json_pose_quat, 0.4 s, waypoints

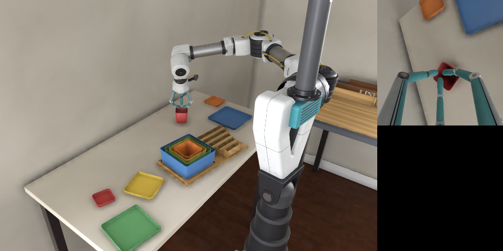R 685 -206 90, 31 -32 -89, -63 63 -45, 13, tips 0 -13 199, 11 6 199, -11 6 199. Base. Camera -340 767 844, 60 -60 -53, -70 -71 1
{"arm": {"position": [0.685, -0.206, 0.090], "rotation": [0.086, -0.371, 0.899, -0.215], "gripper": 0.013, "thumb": [0.000, -0.013, 0.199], "index": [0.011, 0.006, 0.199], "middle": [-0.011, 0.006, 0.199]}, "base": [0.000, 0.000, 0.000]}

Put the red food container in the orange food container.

{"arm": {"position": [0.685, -0.205, 0.071], "index": [0.012, 0.007, 0.199], "middle": [-0.011, 0.007, 0.199]}}
